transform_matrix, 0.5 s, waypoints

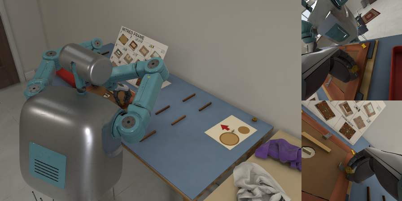R 471 10 51, 0 0 -100, 87 -50 0, 21, tips 10 28 124, 24 65 125, 6 64 125. L 565 253 51, 0 0 -100, 87 50 0, 21, tips 13 -29 124, 24 -66 126, 6 -64 124. Base. Camera -614 -684 973, 73 35 -58, 44 -90 0
right matrix: 0.497 0.868 0.003 0.471 0.868 -0.497 0.005 0.010 0.006 0.001 -1.000 0.051; gripper: 0.021; thumb: 0.010 0.028 0.124; index: 0.024 0.065 0.125; middle: 0.006 0.064 0.125
left matrix: -0.502 0.865 -0.001 0.565 0.865 0.502 -0.003 0.253 -0.002 -0.002 -1.000 0.051; gripper: 0.021; thumb: 0.013 -0.029 0.124; index: 0.024 -0.066 0.126; middle: 0.006 -0.064 0.124
base: 0.000 0.000 0.000

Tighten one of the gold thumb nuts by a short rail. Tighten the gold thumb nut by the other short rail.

right matrix: 0.455 0.890 0.001 0.470 0.890 -0.455 0.002 0.011 0.002 0.000 -1.000 0.051; gripper: 0.028; thumb: 0.014 0.025 0.124; index: 0.024 0.068 0.125; middle: 0.006 0.068 0.125
left matrix: -0.543 0.840 -0.001 0.565 0.840 0.543 0.001 0.253 0.001 0.000 -1.000 0.051; gripper: 0.027; thumb: 0.014 -0.026 0.124; index: 0.024 -0.068 0.126; middle: 0.006 -0.068 0.125
